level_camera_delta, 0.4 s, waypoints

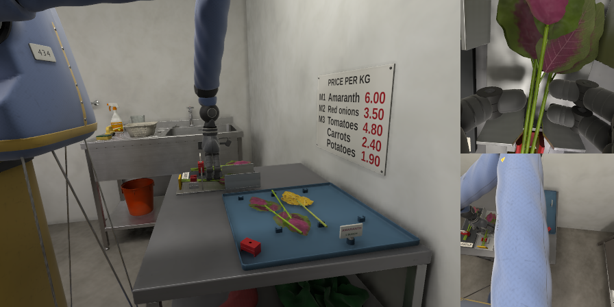R -95 331 974, -4 100 -5, 21 -4 -98, 22, tips 0 -23 159, 15 21 160, -15 22 160. Base. Camera 368, -1 23 97, 100 6 0

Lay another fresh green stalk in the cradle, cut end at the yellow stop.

R501492499500501500502t500499500i500502501m500501500
